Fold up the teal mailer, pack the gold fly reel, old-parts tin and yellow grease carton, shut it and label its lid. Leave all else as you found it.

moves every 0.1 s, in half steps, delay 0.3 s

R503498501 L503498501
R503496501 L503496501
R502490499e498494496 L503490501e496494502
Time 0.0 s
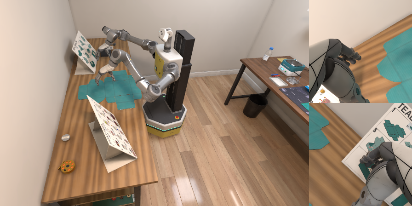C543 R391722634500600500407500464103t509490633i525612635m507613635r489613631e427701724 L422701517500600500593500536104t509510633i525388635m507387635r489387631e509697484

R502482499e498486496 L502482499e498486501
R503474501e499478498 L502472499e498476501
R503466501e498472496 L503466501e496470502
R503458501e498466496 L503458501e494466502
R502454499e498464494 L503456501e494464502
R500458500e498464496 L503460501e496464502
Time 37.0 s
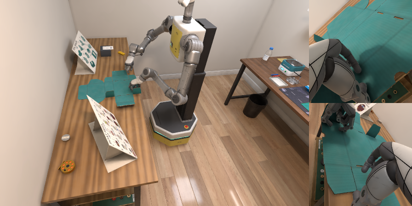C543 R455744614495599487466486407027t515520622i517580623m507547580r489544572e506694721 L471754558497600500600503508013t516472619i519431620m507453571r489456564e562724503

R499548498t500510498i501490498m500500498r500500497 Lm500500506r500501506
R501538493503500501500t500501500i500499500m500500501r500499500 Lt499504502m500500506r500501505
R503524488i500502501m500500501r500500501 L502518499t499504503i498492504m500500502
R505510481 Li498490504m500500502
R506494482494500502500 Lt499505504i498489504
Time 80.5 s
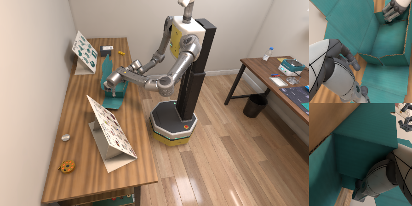C543 R426744584412547510487497401000t518541622i520554622m507549568r489546560e527729670 L432722507500600500562500421022t515476622i517423624m507453580r489456571e528661460

Rt503527485
Rt503527485
Rt503527485 L502500504500496500500
Rt503527485 L502504510500488500500
Rt503527485 L502508514500480500500
Rt503527485 L503508516501478502500
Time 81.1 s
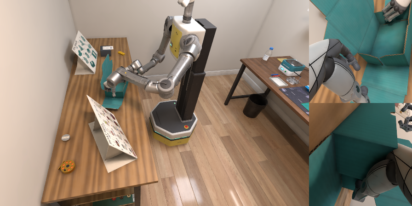C543 R426744584412547510487497401000t518541622i520554622m507549568r489546560e527729670 L432722507500600500562500421022t515476622i517423624m507453580r489456571e529667461

Rt503527485 L503508518501478502500
Rt503527485 L503508516500478500500
Rt503527485 L503508516500476500500
Rt503527485 L503510516501476502500
Rt503527485 L503510516501478502500
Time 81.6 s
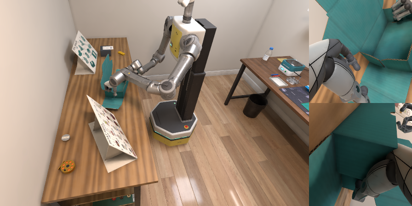C543 R426744584412547510487497401000t518541622i520554622m507549568r489546560e527729670 L432724510499600501574501433022t515476622i517423624m507453580r489456571e532670461

Rt503527485 L503508518501478502500
Rt503527485 L503508516500478500500
Rt503527485 L503508516498478501500
Rt503527485 L501518519499476503500
Rt503527485 L502538521501472502500
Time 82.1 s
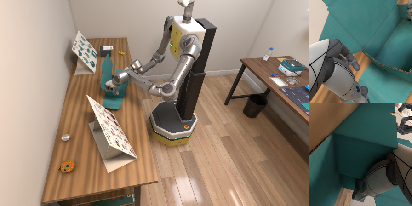C543 R426744584412547510487497401000t518541622i520554622m507549568r489546560e527729670 L433727514498600501587502451022t515476622i517423624m507453580r489456571e534677463

Rt503527485 L504558520500472500500
Rt503527485 L503572512
Rt503527485 L500576504
Rt503527485 L500574500
Rt503527485 L501562502501500502500
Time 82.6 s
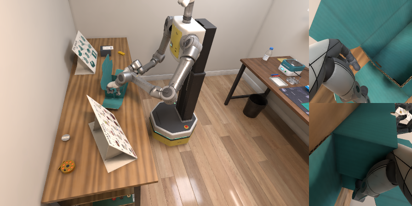C543 R426744584412547510487497401000t518541622i520554622m507549568r489546560e527729670 L433735519498600501596502473022t515476622i517423624m507453580r489456571e536688469

Rt503527485 L501542502
Rt503527485 L501528502
Rt503527485 L502520499
R499512507501500517500t503527485 L504520500498498501500
R499512507501496517500t503527485 L513520501499494498500
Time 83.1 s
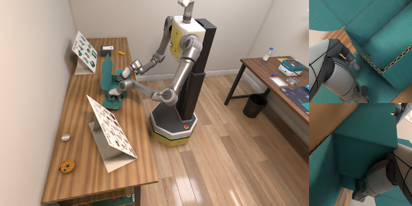C543 R426744584412547510487497401000t518541622i520554622m507549568r489546560e527729670 L433753519497600501597503475022t515476622i517423624m507453580r489456571e539697475

R499512507501494517500t503527485 L523520503499490498500t500500502i500499501
R499512507501490517500t503527485 L532520504499488498500t500499501i500504500
R497512508499486518500t503527485 L540520507499488498500t500496500i501508499m500500497r500500497
R498512510499484518500t503527485 L541520509499486498500t500494500i502511498
R496512510500482515500t503527485 L540518512501484497500t500495501m500500496r500500497
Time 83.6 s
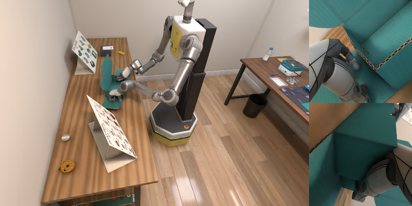C543 R426744584412547508489498401000t518541622i520554622m507549568r489546560e525728672 L435753519496600500598504478022t516474621i517420623m507453580r489456571e541699476

R496514510500480515500t503527485 L540516513501482497500t499500502i500503501m500500497r500500497
R495514509498480516500t503527485 L541514515499484498500t498504502i499498502m500500497r500500497
R497514508497480514500t503527485 L541514515499484498500i499497502m500500497r500500497e530522514
R497514508497480514500t503527485 L539516516499484498500t498506502i499496502m500500497r500499498
R497514508497480514500t503527485 L537516515499486498500t498507502i499495502m500500499
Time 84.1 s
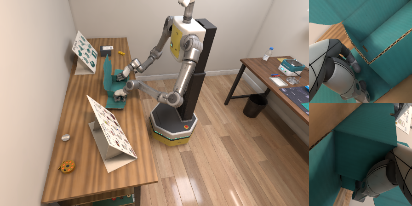C543 R427743584411546497502497400000t518541622i520554622m507549568r489546560e519725681 L444754521496600501600504492010t517467619i518429621m507453575r489456567e550705478

R495514509497482514500t503527485 L533514516499488498500t498507503m500500501r500499501
R497514508497484514500t503527485 L528514514499488498500m500500503r500500503
R495514509497486514500t503527485 L522514510499490498500i499495503m500500503
Rt503527485 Lt498507503m500500503r500501503
Rt503527485 L509516505
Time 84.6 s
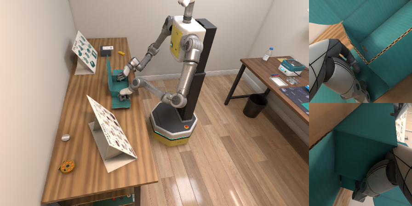C543 R427743584412545485515497401000t518541622i520554622m507549568r489546560e511719689 L453754524496600500600504505011t517468619i518429621m507453573r489455564e557710481

R496516506t503527485 Lm500500502r500500502
Rt503527485
Rt503527485 L505514502r500500501
Rt503527485 L505506502m500500501
Rt503527485 L505494502
Rt503527485 L503482501
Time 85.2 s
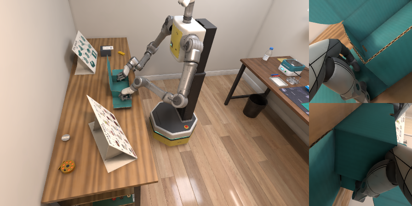C543 R427743584413546482518497402000t518541622i520554622m507549568r489546560e509717691 L455754525496600500599504510013t517469620i518425622m507453577r489456569e559712483

Rt503527485 L501460497i500499500
Rt503527485 L501430493t500502500i500499500m500500502r500500502
Rt503527485 L501414482499504498500e478460459
Rt503527485 L500412465500512496500
Rt503527485 L499416451500518496500
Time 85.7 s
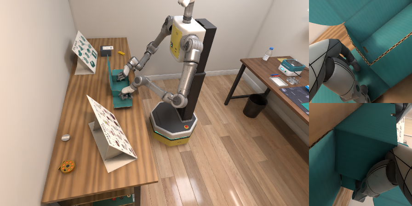C543 R427743584413546482519497402000t518541622i520554622m507549568r489546560e509716692 L456749525497600500599503510020t515475622i517423624m507453578r489456569e558711482

Rt503527485 L497418442500522496500
Rt503527485 L496432450500520496500
Rt503527485 L497464473499512498500
Rt503527485 L500490494
Rt503527485
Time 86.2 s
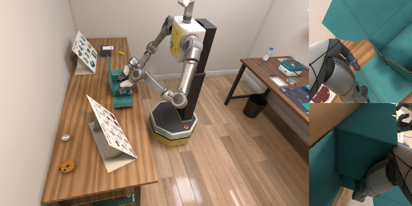C543 R427743584413546481520497402000t518541622i520554622m507549568r489546560e508716692 L456727514499600500600501498022t515476622i517423624m507453580r489456571e555696467

Rt503527485
Rt503527485
Rt503527485
Rt503527485 L499502503
Rt503527485
Rt503527485
Rt503527485
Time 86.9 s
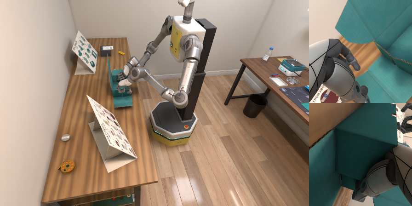C543 R427743584413545481520497402000t518541622i520554622m507549568r489546560e508716692 L456722510500600500600500492022t515476622i517423624m507453580r489456571e555691463

Rt503527485
Rt503527485
Rt503527485 Lt500501502i500497503m500500502
Rt503527485 L498500501t498509508i501487510m499498518r500502510
Rt503527485 Lt495522512i504475512m498478542r498493537
Rt503527485 Lt495528508i506473507m499454548r498464556
Rt503527485 Lt496523502i506481501m501440533r496436546
Rt503527485 Lt498513499i504491499m502463513r500446521
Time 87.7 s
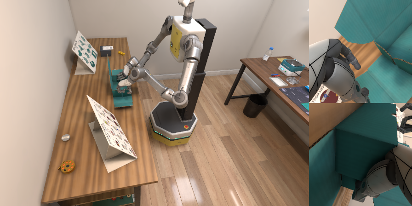C543 R427743584413546481520497402000t518541622i520554622m507549568r489546560e508716692 L456723510500600500600500493033t514482628i517413632m506453593r490458578e555691464

Rt503527485 Lm501479501r502471502
Rt503527485 Lm500491500r502485498
Rt503527485 L502498499502500499500t500499500i501500500m500500499r501498499
Rt503527485 L515496468514498503500t501495501i500503500m500508500r501505499
Rt503527485 L531494428528498505500t501492501i500506500m500511500r500511500
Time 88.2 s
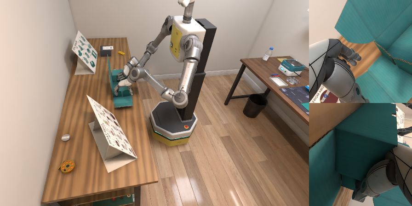C543 R427743584413546481520497402000t518541622i520554622m507549568r489546560e508716692 L456723510500600500600500492103t509510633i524389635m506392636r488395632e555691464

Rt503527485 L541506407534498508500t501491500i500508499m500511500r500511500
Rt503527485 L541526407534498508500t502490500m500511500r500511500
Rt503527485 L531556424528498505500t502491500i500506499m500511500r500511500
Rt503527485 L521580448521496504500t502490500i500507500m500510500r500510500
Rt503527485 L513590473512498502500t502490500i500510500m500510500r500510500
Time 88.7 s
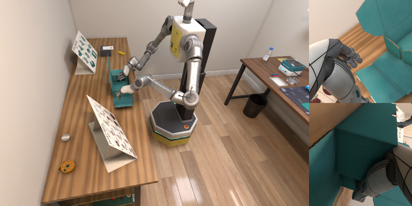C543 R427743584413546481520497402000t518541622i520554622m507549568r489546560e508716692 L462723496496598520600505494083t510500634i525399636m506402635r488403631e570686457

Rt503527485 L504584494t502490500i500511500m500511500r500510500
Rt503527485 L498564516501500502500t502490500i500511500m500505500r500505500
Rt503527485 L492542534t502490500i500510500m500505500r500504500
Rt503527485 L493510540t500499500i500501500m500502500
Rt503527485 L491482541t501488498i500507499m500506499
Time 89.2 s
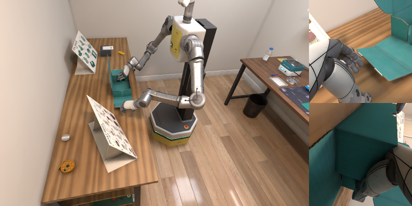C543 R427743584413545481520497402000t518541622i520554622m507549568r489546560e508716692 L466744487493594534600509496052t513484634i525412635m506419635r489419631e581687458

Rt503527485 L491492545t502473493i499515497m500509497
Rt503527485 L491518550t503468490i499519496m500510497
Rt503527485 L489524552t498509502i501498501m500496501
Rt503527485 L488512555i502489503
Rt503527485 L488486544494506500500i502486503
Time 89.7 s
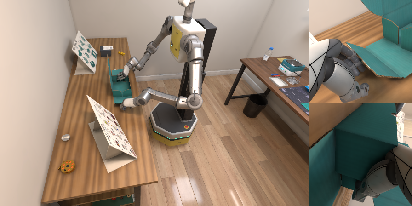C543 R427743584413545481520497402000t518541622i520554622m507549568r489546560e508716692 L464747497492594534599509496016t517461630i524429633m506428633r489422631e580695463

Rt503527485 L490460528486514502500i501492501
Rt503527485 L490448522482524503500i501495501
Rt503527485 L486450523482528503500i501497501
Rt503527485 L485456526482532503500i501499500
Rt503527485 L484460529484534503500
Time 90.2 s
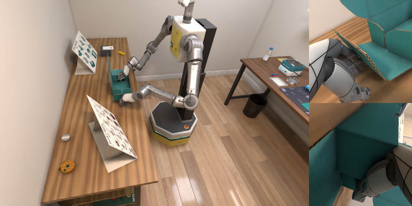C543 R427743585413545480521497402000t518541622i520554622m507549568r489546560e508716693 L461744508493596528599510489039t514476634i525420636m506423635r489422631e575700468

Rt503527485 L484466529486534502500i500501500
Rt503527485 L483472527488534503500
Rt503527485 L483476527490534502500i500501500
Rt503527485 L484478529492534501500
Rt503527485 L482482529492534501500i501501499
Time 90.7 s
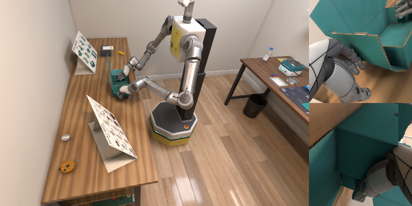C543 R427743584413545480521497402000t518541622i520554622m507549568r489546560e508716693 L457734514497599514591509459039t514477634i525420636m506423635r489422631e563690461

Rt503527485 L482486529492534501500
Rt503527485 L482490529494534500500
Rt503527485 L481490527494534500500
Rt503527485 L480492530494536500500
Rt503527485 L481496532494536500500i500498501
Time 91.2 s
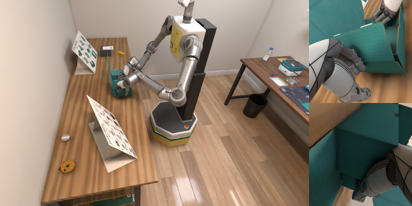C543 R427743584413545480521497402000t518541622i520554622m507549568r489546560e508716693 L453729521498600507572506431038t514477634i525423635m506423635r489422631e549682459

Rt503527485 L480498530494534500500
Rt503527485 L482502534496534500500i500495501m501495501
Rt503527485 L481508538497536499500i500491502m501491502
Rt503527485 L480516541497536499500i501486503m501489503
Rt503527485 L483528531497528499500i501487502m501492502
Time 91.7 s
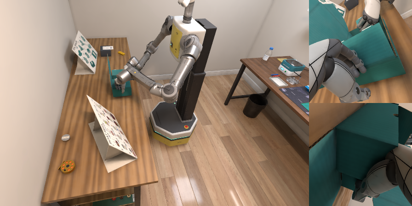C543 R427743584413545480521497402000t518541622i520554622m507549568r489546560e508716693 L447728527499600501546502411030t514477634i524431634m506430633r489422631e536677462

Rt503527485 L488540523499520498500i501486502
Rt503527485 L494532511499510498500
Rt503527485 L499516503i500502500m500499501
Rt503527485 Li500506499
Rt503527485 Li500506499m499501501
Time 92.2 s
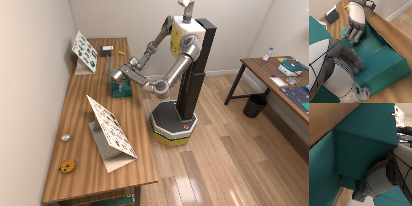C543 R427743584413545481520497402000t518541622i520554622m507549568r489546560e508716692 L443734534500600501521501402043t514476634i525416636m507419635r489422631e524677470

Rt503527485 Lt500499500i500504499m499500500r500501500
Rt503527485 L504512500t501495500i500505500m499501499r500504500
Rt503527485 L509524501498496501500i500505500m500501499r500505500
Rt503527485 L509532501t501496500i499500500r500505500
Rt503527485 L506532498t501496500i500498500r500505500
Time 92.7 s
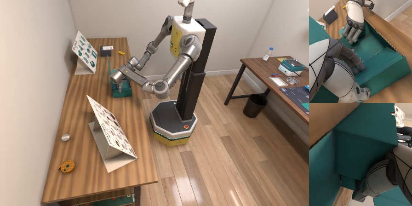C543 R427743584413545481520497402000t518541622i520554622m507549568r489546560e508716692 L443735535500600501521501402039t514476634i525422635m506419636r489423631e523678471

Rt503527485 L503534497r500505500
Rt503527485 L502534495t501496500r500499500
Rt503527485 L502530495499498498500r500499500
Rt503527485 L502526495t500497499i500503499m500501500
Rt503527485 L502522495t502481494i499513497m500507499r500503499
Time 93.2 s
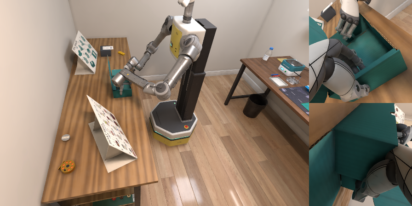C543 R427743584413545481520497402000t518541622i520554622m507549568r489546560e508716692 L445742535499600500522500402032t515470634i525423636m507420635r489429631e525682472

Rt503527485 L500516496t504467486i498521494m500511497r500505499
Rt503527485 L500510496t504465482i498522493m500512496r500506498
Rt503527485 L501506502t503470484i498516494
Rt503527485 Lt502472486i498515495m500505499r500504499
Rt503527485 Lt502473487r500502500
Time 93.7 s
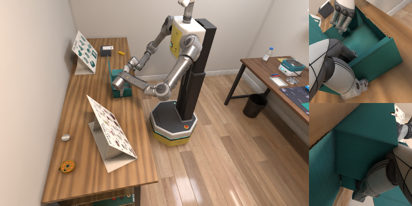C543 R427743584413545481520497402000t518541622i520554622m507549568r489546560e508716692 L445748532500600500523500403010t518457631i525433633m507429633r489430631e526684473

Rt503527485 Lt502472486i498517494m499504499
Rt503527485 Lt502471485m499504499r500502500
Rt503527485 Lt502471485r500503500
Rt503527485 Lt501471485m500504499
Rt503527485 Lt501471485r500503499
Rt503527485 Lt501471485r500504499
R496514506497498512500t503524488i504481486 Lt501471485m500504498
R495510504497498508500t501510496i502491495 Lt501471485
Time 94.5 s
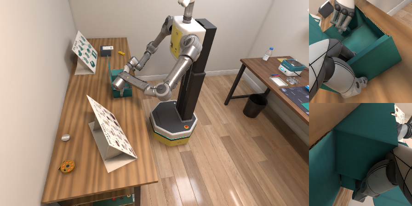C543 R427743584413545481520497402000t518541622i520554622m507549568r489546560e508716692 L445748532500600500523500403004t518455631i524436633m506434632r489434630e526684473

R497506503498498501500t500499500i500499500 Lt500471485
R496502502500498496500i499501500 Lt500471485i498516494
R498496501501498491500 Lt500472485
R501490502t500500499i499501500 Lt500472486
R503488503500500500500t500498500i500502500 Lt499473486m500505498
R504482505500500500500t499494500i498508500m500499502r500499502 Lt500471485i498518493m500507497r500505498
